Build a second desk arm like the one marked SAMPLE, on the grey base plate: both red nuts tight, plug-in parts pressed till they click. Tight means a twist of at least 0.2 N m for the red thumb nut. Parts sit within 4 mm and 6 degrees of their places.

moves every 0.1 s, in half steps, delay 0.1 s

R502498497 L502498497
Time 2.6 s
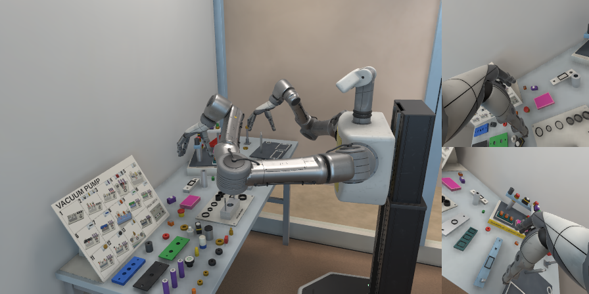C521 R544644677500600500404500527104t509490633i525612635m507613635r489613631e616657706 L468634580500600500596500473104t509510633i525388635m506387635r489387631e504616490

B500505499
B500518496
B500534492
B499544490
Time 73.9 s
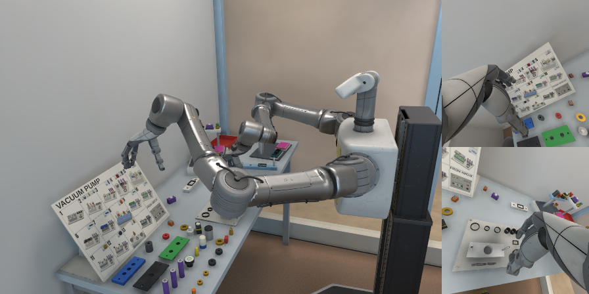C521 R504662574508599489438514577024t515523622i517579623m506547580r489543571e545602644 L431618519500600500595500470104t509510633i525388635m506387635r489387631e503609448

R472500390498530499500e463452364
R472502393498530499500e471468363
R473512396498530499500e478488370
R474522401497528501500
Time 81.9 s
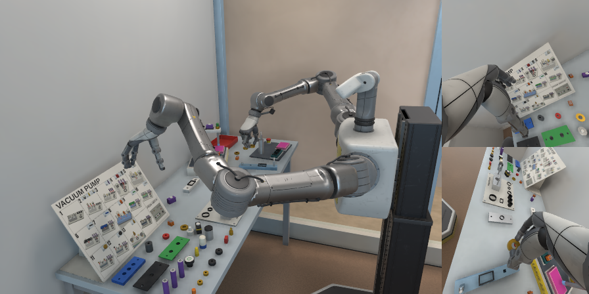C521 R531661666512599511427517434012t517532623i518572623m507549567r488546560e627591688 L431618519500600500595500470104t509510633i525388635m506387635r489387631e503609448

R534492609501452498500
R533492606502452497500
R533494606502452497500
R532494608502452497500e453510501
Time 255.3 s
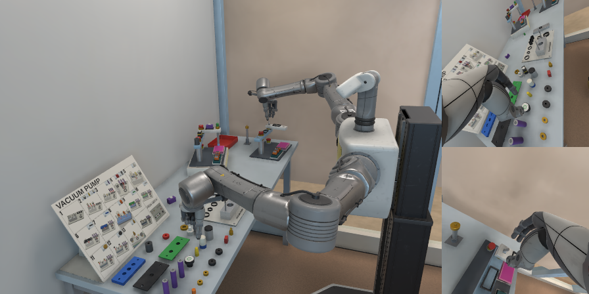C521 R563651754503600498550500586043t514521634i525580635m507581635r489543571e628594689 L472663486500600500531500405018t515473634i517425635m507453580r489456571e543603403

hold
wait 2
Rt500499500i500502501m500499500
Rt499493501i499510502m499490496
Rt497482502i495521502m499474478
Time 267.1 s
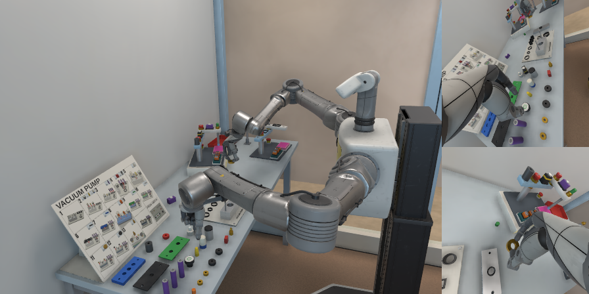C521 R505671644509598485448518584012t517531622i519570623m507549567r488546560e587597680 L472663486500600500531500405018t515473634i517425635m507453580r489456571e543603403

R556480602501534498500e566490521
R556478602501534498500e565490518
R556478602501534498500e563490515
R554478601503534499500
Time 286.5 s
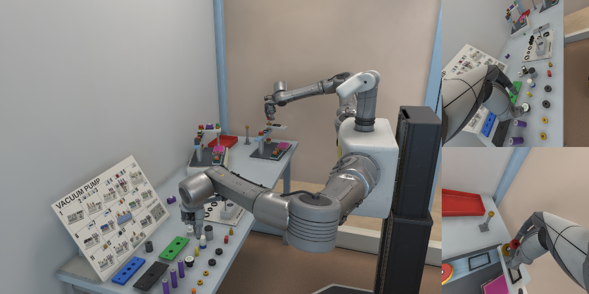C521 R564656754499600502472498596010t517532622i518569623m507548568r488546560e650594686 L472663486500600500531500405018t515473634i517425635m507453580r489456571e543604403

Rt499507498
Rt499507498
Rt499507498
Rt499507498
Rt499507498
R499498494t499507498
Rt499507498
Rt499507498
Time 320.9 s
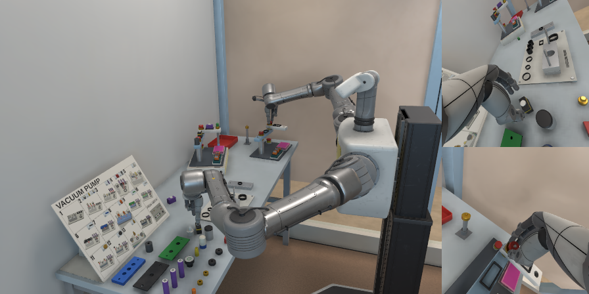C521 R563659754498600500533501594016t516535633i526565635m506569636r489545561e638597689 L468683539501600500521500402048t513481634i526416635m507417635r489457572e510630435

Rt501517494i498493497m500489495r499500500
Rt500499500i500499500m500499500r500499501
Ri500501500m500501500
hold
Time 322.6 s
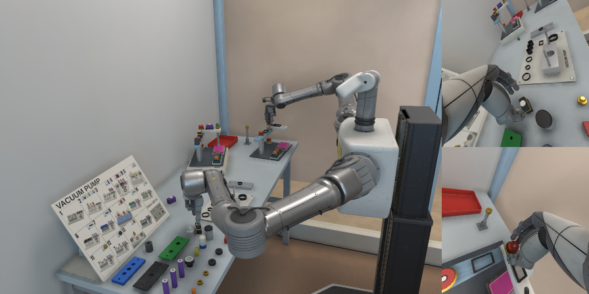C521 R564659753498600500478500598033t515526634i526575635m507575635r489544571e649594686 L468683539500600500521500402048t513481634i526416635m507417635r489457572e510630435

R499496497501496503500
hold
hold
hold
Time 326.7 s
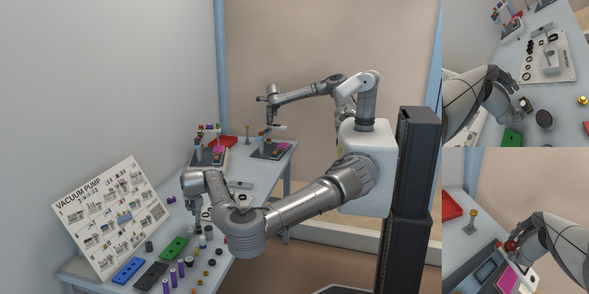C521 R564659754498600500515500599020t516532633i530570636m506565635r489546561e642595688 L468683539500600500521500402048t513481634i526416635m507417635r489457572e510630435

Ri497505499r500498507
Rt500497500m501505500r500498507
Ri498499500r500500505
Rr500500503
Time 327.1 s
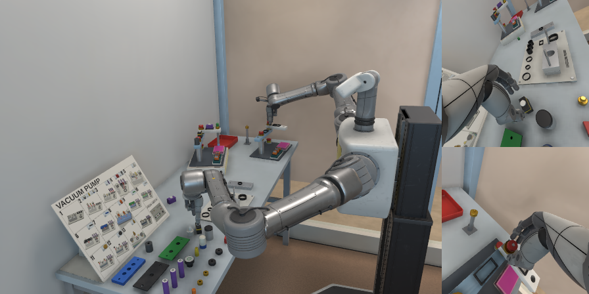C521 R564659754498600500515500599035t514525634i527576635m507576635r489543569e642595688 L468683539501600500521500402048t513481634i526416635m507417635r489457572e510630435

R499496497500486500500r500500502
R498496496500464500500
R499496497502448501500
R502496497502444501500
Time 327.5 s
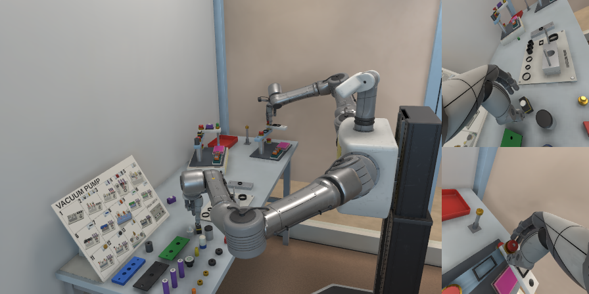C521 R564659753498600500499500600034t514525634i526575635m507576635r489543571e645595687 L468683539501600500521500402048t513481634i526416635m507417635r489457572e510630435

R502496497502454501500
R501498498502474501500
R499498497
hold
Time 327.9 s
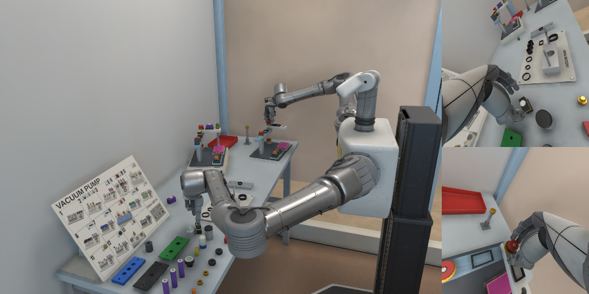C521 R564659753498600500472499596034t514525634i526575635m507576635r489543571e650594686 L468683539500600500521500402048t513481634i526416635m507417635r489457572e510630435

hold
hold
R498496499500498500500
R496496499
hold
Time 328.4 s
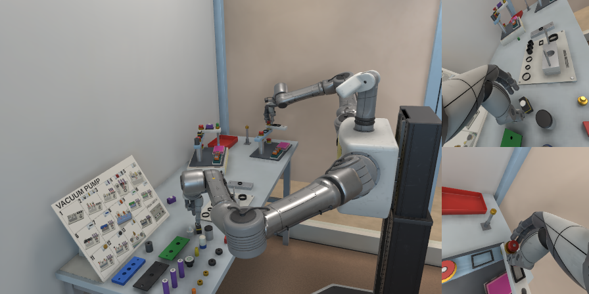C521 R563659754498600500471499596034t514525634i526575635m507576635r489543571e650594686 L468683539500600500521500402048t513481634i526416635m507417635r489457572e510630435

R499498497
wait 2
Rt500502500i500497500m500498500
Rt501503500i500496500m500496500
Ri500496500
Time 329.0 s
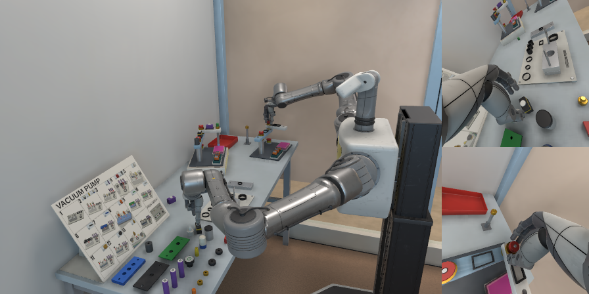C521 R563659754498600500471499596031t515526634i526574635m507575635r489543571e650594686 L468683539500600500521500402048t513481634i526416635m507417635r489457572e510630435

Rt500503500i500496500m500496500
Ri500496500m500496500
Rt500503500i500495500m500496500
Rt500503501i500501500m500501500
Ri500501500
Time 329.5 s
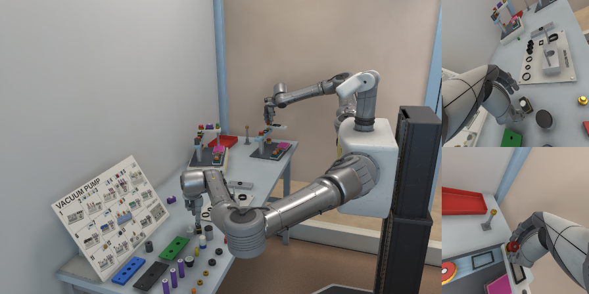C521 R563659754498600500471499596022t515530634i526569636m507570635r489543571e650594686 L468683539501600500521500402048t513481634i526416635m507417635r489457572e510630435

Rt501504500
Rt501505500
Rt500501500i500499500
Rt501514496i499492498m499494498r500500499
Rt503527489i498485495m499487495r500500497
Rt504537483i497481493m499483493
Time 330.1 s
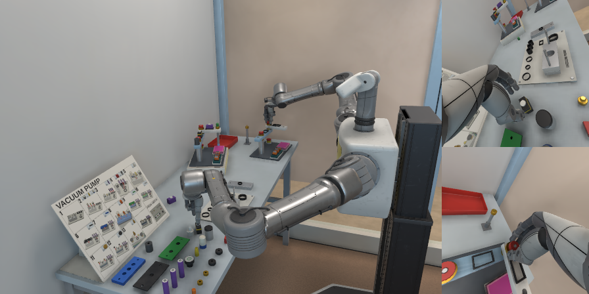C521 R563659754498600500471500596019t516534634i526569635m506570635r489543571e650594686 L468683539501600500521500402048t513481634i526416635m507417635r489457572e510630435

R501496498500518500500t504535483r500500497
R501496498499550502500t504535484m500483493r500500497
R500496500497572501500t504535484r500500497
R500496500498580499500t504536483r500500497
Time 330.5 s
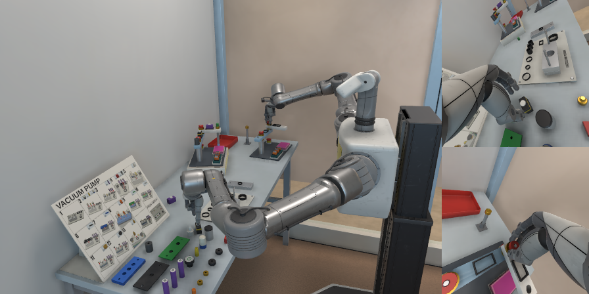C521 R563659753497600500493500600018t516535634i527567635m507570635r489543566e648594686 L468683539500600500521500402048t513481634i526416635m507417635r489457572e510630435

R500496500498568499500t504536483r500501497
R504496498498542499500t504535484m498482492r500501497
R507496497498520499500t504535484i497487495m498481491r500501497
Rt504535484i498488495r500501498
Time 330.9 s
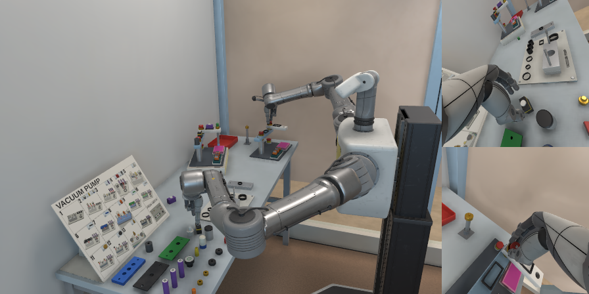C521 R562659754497600500531501595015t516536634i526564634m507571635r489544563e637597689 L467683539501600500521500402048t513481634i526416635m507417635r489457572e510630435

Rt503535484
Rt503534484m498480491r500502499
Rt503534484
Rt501518494i498494498m499489496r500501500
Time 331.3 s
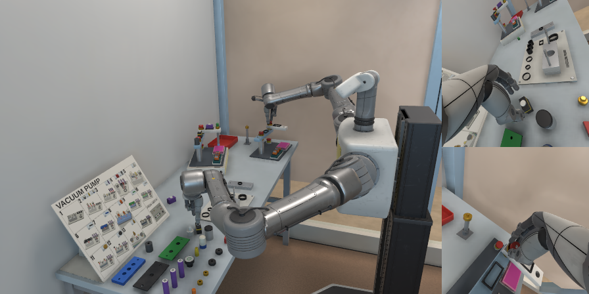C521 R562659754498600500533501594015t516536634i526564634m507571635r489546561e637597689 L468683539501600500521500402048t513481634i526416635m507417635r489457572e510630435

Rt500499500i500501500m501500500r500499501
hold
Rm500501500
Rt500501500i500500499m500501500
Rt500500499i500501500m500502500
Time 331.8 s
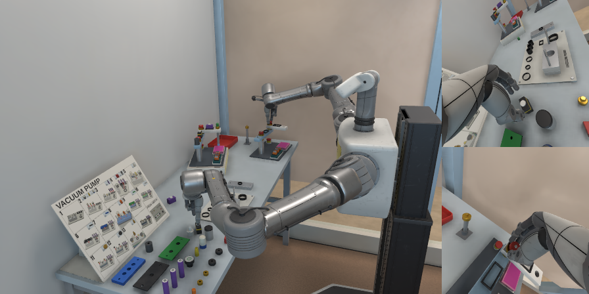C521 R563659754498600499534501594020t516533634i527566634m508573635r489546561e637597689 L468683539501600500521500402048t513481634i526416635m507417635r489457572e510630435

Rt499496499i500505500m500505500
Rt499491500i500510501m499507500r500498505
R501498498t498490500i499510501m499505500r500499506
Rt499495501i499505501m499501500r500499506
R501498496503482499500t500499500m500498500r500500505
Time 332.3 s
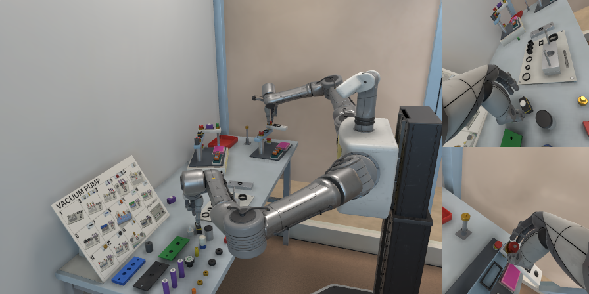C521 R563659754498600499534502594035t514526634i527575635m507579635r489544565e637597689 L468683539500600500521500402048t513481634i526416635m507417635r489457572e510630435

R503496495503452499500m500497500r500499504
R508496496502432501500t500501500
R508496496502426501500
R505496496502440501500
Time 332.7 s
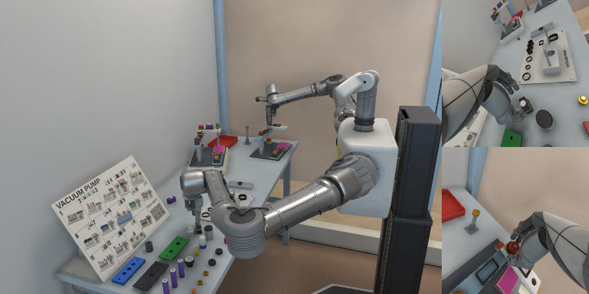C521 R563659753498600500506500600035t514525634i526576636m507577635r489543571e644596688 L468683539501600500521500402048t513481634i526416635m507417635r489457572e510630435

R501496498501466503500
R499496497501486503500
hold
hold
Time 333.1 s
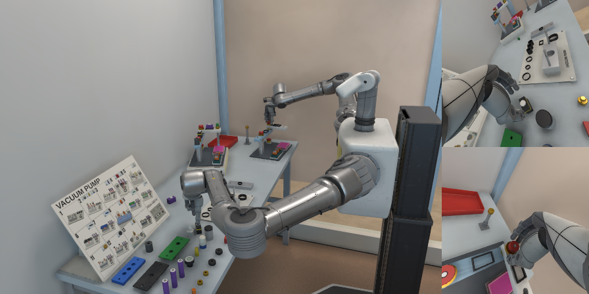C521 R564659753498600500477500597035t514525634i526576636m507576635r489543571e650594686 L468683539501600500521500402048t513481634i526416635m506417635r489457572e510630435

hold
Rt500503500i500496500m500496500
R501498498t501505500i500494500m500495500
Ri500494500m500495500
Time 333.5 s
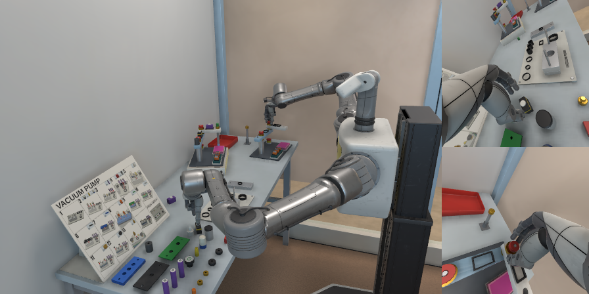C521 R564659753498600500477500597034t514525634i526575636m507575635r489543571e650594686 L468683539500600500521500402048t513481634i526416635m507417635r489457572e510630435

Rt501504500i500494500m500495500
Rt501504500i500494500m500495500
Ri500499500m500497500
Rt501504500m500500499
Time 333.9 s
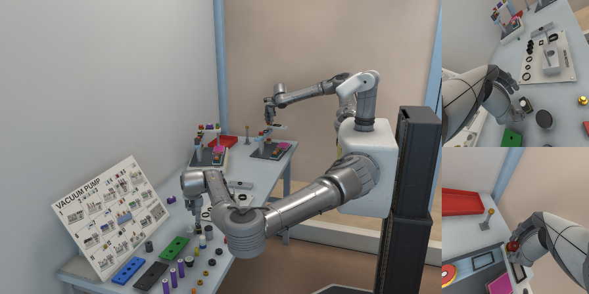C521 R564659753498600500477499597022t515531634i526569636m507570636r489543571e650594686 L468683539501600500521500402048t513481634i526416635m507417635r489457572e510630435

Rt500506498i499494498m500495498
Rt502519494i498485496m499488495r500501498
Rt503531487i497479493m499481492r500500497
R502496497500514500500t504534485i496479492m499481491r500500497
R502496497500540500500t504535484m499481491r500500497
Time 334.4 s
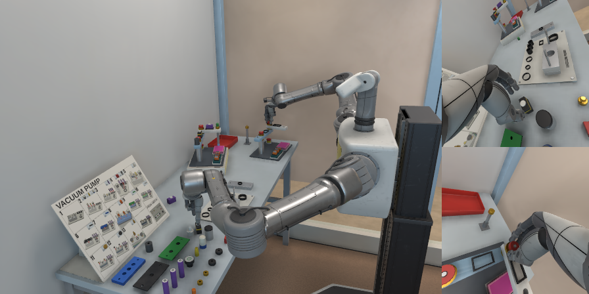C521 R564659754498600500477499597017t516534634i527566636m507568635r489544569e650594686 L468683539501600500521500402048t513481634i526416635m507417635r489457572e510630435

R501496496498560499500t504535485m498480491r500500497
R501496498497566501500t504535485r500500497e439508514
R499496497498556499500t504535484r500501497
R505496496498536499500t504535484i496483493m500479490r500501497
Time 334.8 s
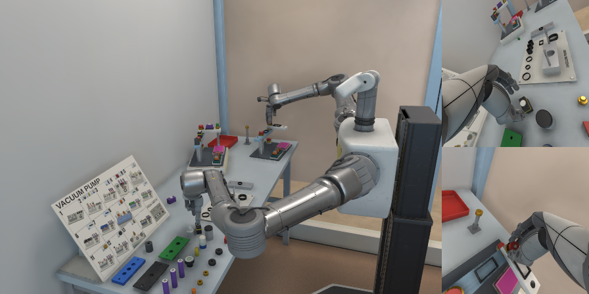C521 R563659754497600500512500599016t516534634i527564635m506569636r489544565e643596688 L468683539500600500521500402048t513481634i526416635m507417635r489457572e510630435

R508498496498518499500t503534485r500501497
Rt503533485m499478489r500501497
Rt503534484
Rt503534485r500501499
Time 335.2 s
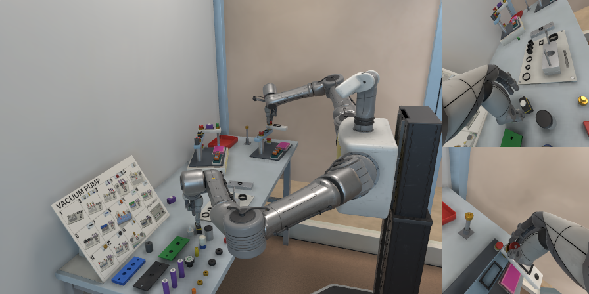C521 R563659754497600500528500596015t516535634i526563635m507570636r489545562e638596688 L468683539500600500521500402048t513481634i526416635m507417635r489457572e510630435

R508496496t503533485r500501499
Rt503533485 L504504498
Rt502533485 L504516498
Rt502533485 L502530497502500501500
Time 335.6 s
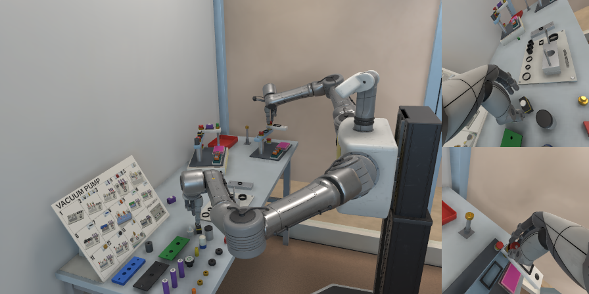C521 R563659754497600500528501596014t516536633i526563635m504569636r489546560e638596689 L468683539501600500521500402048t513481634i526416635m507417635r489457572e510630435

Rt502533485 L502542497
Rt502533485 L502542497
Rt502533485m502478489 L502530497
Rt501533485 L502514497
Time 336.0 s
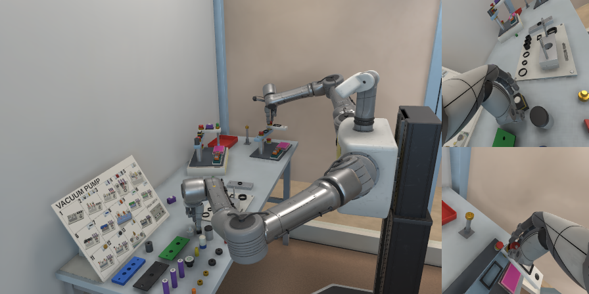C521 R563659754497600500528501596014t516536633i526563635m503569636r489546560e638596688 L468692539500600500521500402048t513481634i526416635m507417635r489457572e510635435

Rt501533485
Rt501533485 L502500497
Rt501533485
Rt501533485
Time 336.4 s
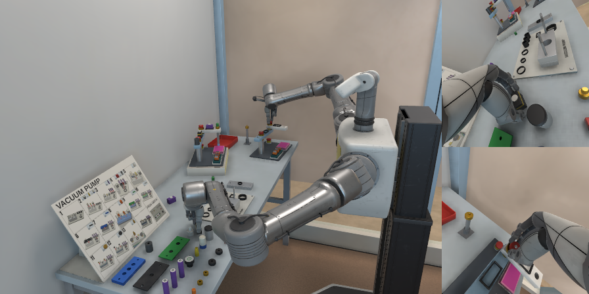C521 R563659754498600500528501596015t516535633i526564635m505569636r489546560e638596689 L468694539500600500521500402048t513481634i526416635m507417635r489457572e511636435

Rt501533485
Rt500533485 L504498498
Rt500533485 L504496498
Rt500533485
Rt500533485
Rt500533485
Rt500533485
Rt499525490i497487496m500483493 Lt500499500i500501500m500501500
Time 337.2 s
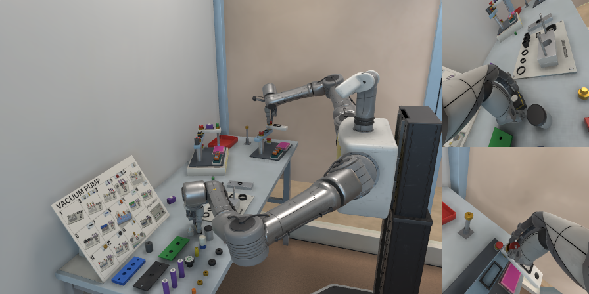C521 R563659754498600500529501596015t516535633i526564635m505569636r489546560e638596689 L468693539500600500521500402048t513481634i526416635m507417635r489457572e511636435

Rt499509498i499496499m500494498 Lt501496500i500504500m500504500
Rt500499500i500500499m500501500 Lm500504500
Ri500500499 Lt501496500i500504500m500504500
Ri500501500m500501500 Lt500497500i500504500m500504500
Rt500500499 Lt500497500m500504500
